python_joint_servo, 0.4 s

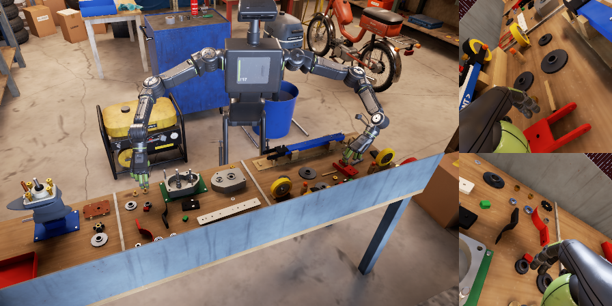R joints 59 62 -66 62 84 -43 -7, 578 -501 91, 0 1 -100, 100 4 0, 52, tips 15 14 124, 23 80 125, 6 80 125, -10 40 66, -22 39 60. L joints 44 76 -59 72 123 -62 -81, 433 472 77, 0 0 -100, -51 86 0, 67, tips 15 -6 125, 24 -87 126, 6 -87 125, -10 -41 66, -21 -39 59. Torso joints 440. Base. Camera 1603 -187 1089, -77 4 -64, 4 100 1
right.servo_j([1.032, 1.082, -1.152, 1.079, 1.461, -0.755, -0.115])
right.gripper.move(0.052)
right.move_thumb(0.015, 0.014, 0.124)
right.move_index(0.023, 0.080, 0.125)
right.move_middle(0.006, 0.080, 0.125)
right.move_ring(-0.010, 0.040, 0.066)
right.move_little(-0.022, 0.039, 0.060)
left.servo_j([0.761, 1.319, -1.022, 1.257, 2.140, -1.082, -1.406])
left.gripper.move(0.067)
left.move_thumb(0.015, -0.006, 0.125)
left.move_index(0.024, -0.087, 0.126)
left.move_middle(0.006, -0.087, 0.125)
left.move_ring(-0.010, -0.041, 0.066)
left.move_little(-0.021, -0.039, 0.059)
torso.move(0.440)
base.move(0.000, 0.000, 0.000)

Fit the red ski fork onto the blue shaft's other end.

right.servo_j([1.032, 1.081, -1.152, 1.077, 1.461, -0.755, -0.116])
right.move_thumb(0.015, 0.013, 0.124)
right.move_little(-0.021, 0.039, 0.060)
left.servo_j([0.761, 1.257, -1.024, 1.197, 2.119, -1.086, -1.436])
left.move_index(0.024, -0.088, 0.126)
left.move_middle(0.006, -0.088, 0.125)
